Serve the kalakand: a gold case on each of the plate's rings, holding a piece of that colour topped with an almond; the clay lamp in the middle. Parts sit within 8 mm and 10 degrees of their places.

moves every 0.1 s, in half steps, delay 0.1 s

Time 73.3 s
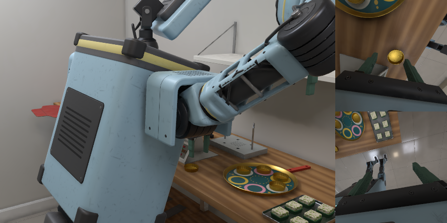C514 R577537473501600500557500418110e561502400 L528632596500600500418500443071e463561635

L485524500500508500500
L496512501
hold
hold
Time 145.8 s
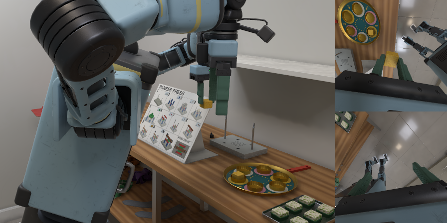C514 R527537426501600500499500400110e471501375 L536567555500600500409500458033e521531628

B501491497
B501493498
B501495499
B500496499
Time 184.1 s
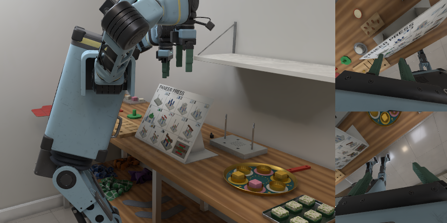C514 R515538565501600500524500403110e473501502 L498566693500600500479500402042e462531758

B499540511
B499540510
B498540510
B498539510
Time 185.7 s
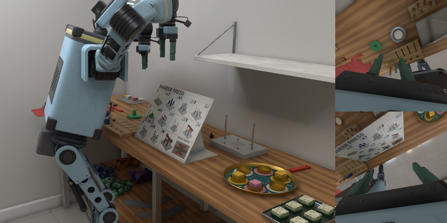C514 R500537637501600500535500406110e466501571 L468566761500600500491500400042e425531824

B499529507
B499527507
B499525507
B499523506
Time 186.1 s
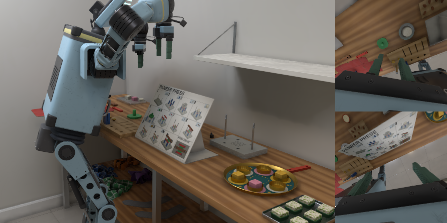C514 R496537651501600500537500407110e464501583 L462566774500600500493500400042e417531835

B499522505
B499520505
B500519505
B500518505
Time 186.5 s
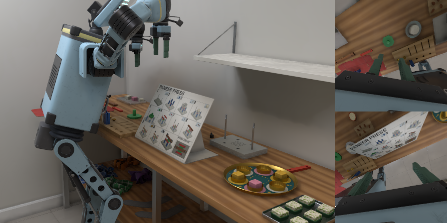C514 R493537661501600500539500408110e462501593 L457566784500600500495500400042e411531844

B499516504
B499513503
B500511503
B500509503
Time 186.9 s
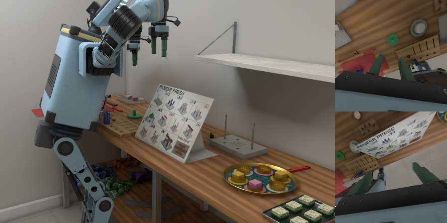C514 R491537668501600500540500408110e461501599 L452566791500600500496500400042e407531850

B500508502
B500506501
B500504501
hold
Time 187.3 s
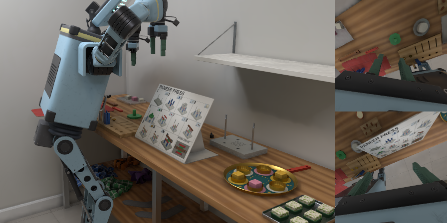C514 R490537671501600500540500408110e460501602 L451566794500600500496500400042e405531852

hold
L502502501500500500503
L498508512500498500500
L497516530500494500500
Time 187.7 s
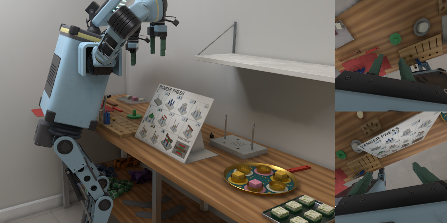C514 R490537671501600500540500409110e460501602 L451567794500600500497500400045e404532853

L494532557500490500500
L494548578500488500500
L492556592500484500500
L491560600500482500500
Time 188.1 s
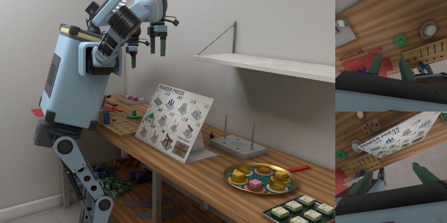C514 R490537671501600500540500409110e460501602 L450575808500600500505500400045e391539858

L492560604500482500500
L492560603500482500500
L492560603500482500500e433518506
L492562604500482500500
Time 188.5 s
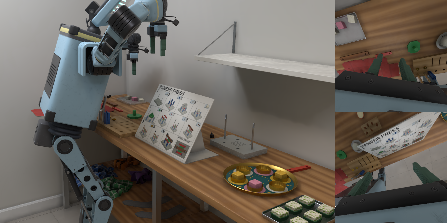C514 R490537671501600500540500409110e460501602 L448589831500600500519500402045e376546860

L492560603501482498500
L493560601501482498500
L492562604500482500500
L492562603500482500500
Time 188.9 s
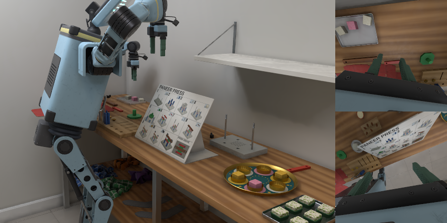C514 R490537671501600500540500409110e460501602 L445602854500600499532499405045e368550860

L494562603501482498500
L494560603503482499500
L495562601502482501500
L496564599500484500500e529512501
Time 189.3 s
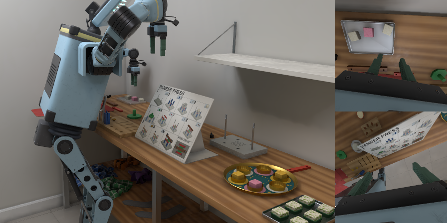C514 R490537671501600500540500409110e460501602 L443616877500600500545500411045e369553860

L496566591501484498500e534512500
L498562577501486498500
L501554551501492498500
L503538522501496498500
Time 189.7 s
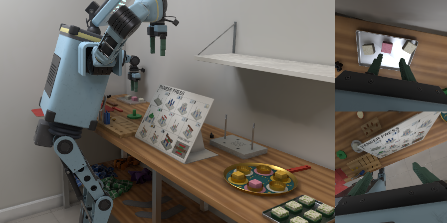C514 R490537671501600500540500409110e460501602 L441630896500600500554500416045e376557860

L504518506
hold
hold
hold
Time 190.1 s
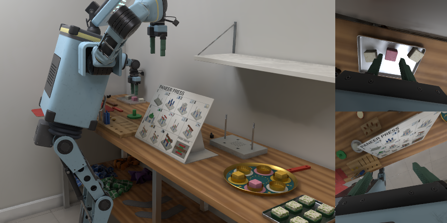C514 R490537671501600500540500409110e460501602 L441634898500600500555500416045e377558859

L501508498
L499518497
L498524499
L500524500
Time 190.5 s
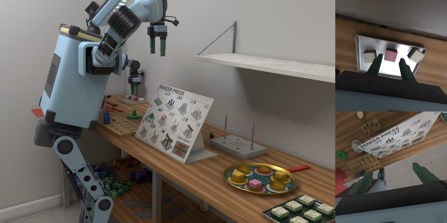C514 R490537671501600500540500409110e460501602 L441636897500600500555500416045e378559859

L500520500
L500514500
L500508500
L500504500500500500497
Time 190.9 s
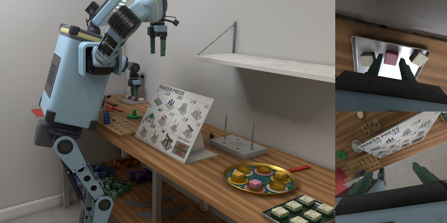C514 R490537671501600500540500409110e460501602 L441640897500600500555500416045e378560859

L500502500500500500496
hold
L501500498500500500497
hold
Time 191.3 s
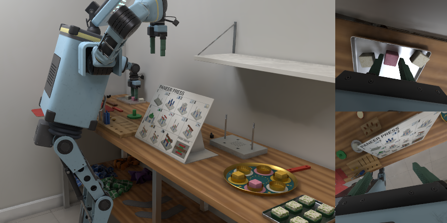C514 R490537671501600500540500409110e460501602 L441641897500600500555500417038e379560859

L500500500500500500497
hold
L500500500500500500497
hold
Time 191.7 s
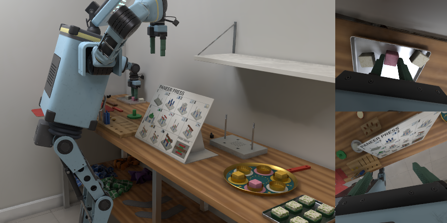C514 R490537671501600500540500409110e460501602 L441641897500600500555500416034e379560859

hold
L500498500
L500482500
L501462498
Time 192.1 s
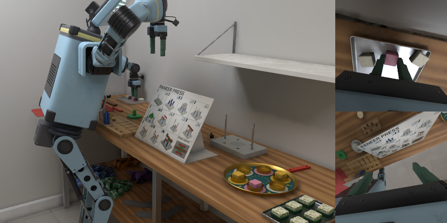C514 R490537671501600500540500409110e460501602 L441639897500600500555500416033e378560859

L506434481
L513412458499498502500
L520410431499496502500
L524416411500496500500e482470503
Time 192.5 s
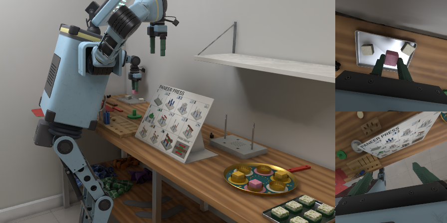C514 R490537671501600500540500409110e460501602 L444622888500600500556500417033e373555860

L525422401500494500500
L524424399499494502500
L521424395499494502500
L517426394500494500500
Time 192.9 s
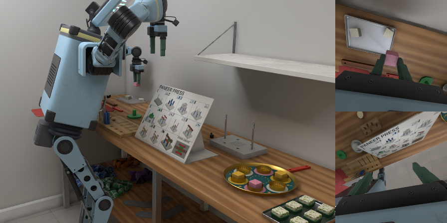C514 R490537671501600500540500408110e460501602 L449605867500600501560501420033e372550860

L511428392500494500500
L507426393498494499500e519476500
L500428395497494501500
L494426393499494502500
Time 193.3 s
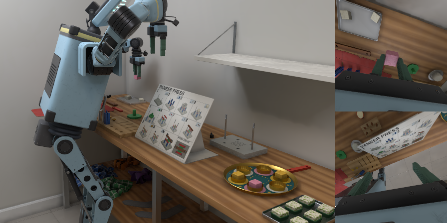C514 R490537671501600500540500409110e460501602 L451589843500600501564500423033e376545860

L490428394499494502500
L485428395497494501500
L484432400497494501500
L483438408e541460490
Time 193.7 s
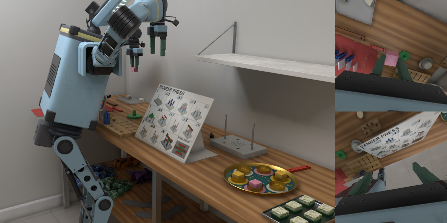C514 R490537671501600500540500409110e460501602 L448571818500600501567500426033e385539859

L486454432500496500500
L491472457
L497488478
hold
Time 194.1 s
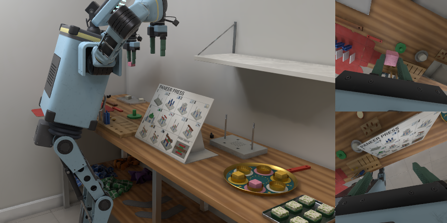C514 R490538671501600500540500409110e460501602 L446566810500600501568501427033e390534857

L502500501497500501500
hold
hold
hold
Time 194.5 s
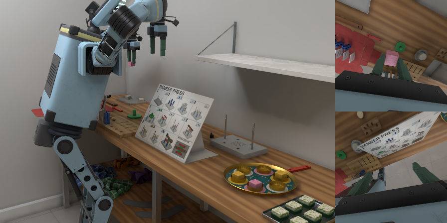C514 R490537671501600500540500409110e460501602 L447566810500600500568500427033e390534857

hold
B500498500
B500496499
B500494499
B500493498
B500491498
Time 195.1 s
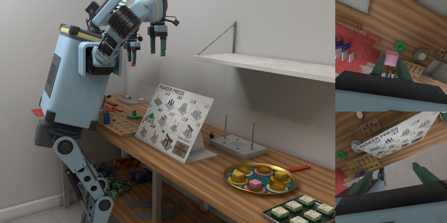C514 R491537669501600500540500408110e461501600 L448566808500600500568500427033e392534855

B500490498
B501488498
B501486497
B500485497
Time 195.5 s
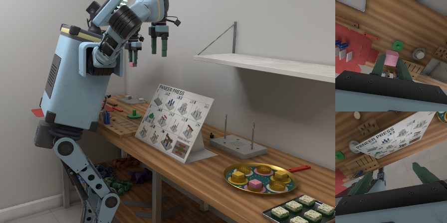C514 R492537665501600500539500408110e462501594 L450566803500600500568500426033e395534850

B500484496
B500482496
B501481496
B501480496
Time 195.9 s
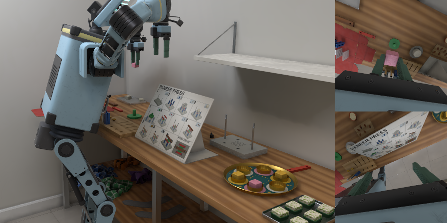C514 R495537656501600500538500408110e464501586 L454566796500600500567500426033e400534843

B501478495
B500476495
L499498497 B500475495
B500474495
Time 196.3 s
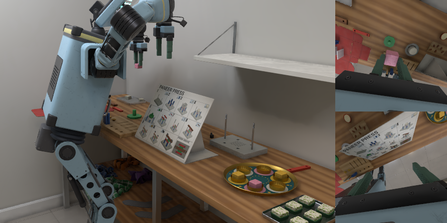C514 R499537646501600500537500407110e467501576 L460566786500600500566500425033e406534834

B501473494
B501472494
B501470494
B501469494
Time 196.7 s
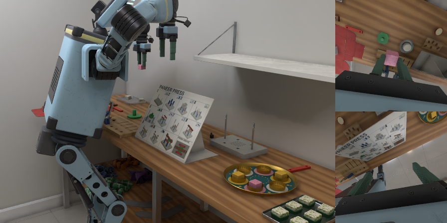C514 R503537631501600500535500406110e470501563 L467566772500600500564500423033e414534822

B500469493
B500468493
B501467493
B501466493
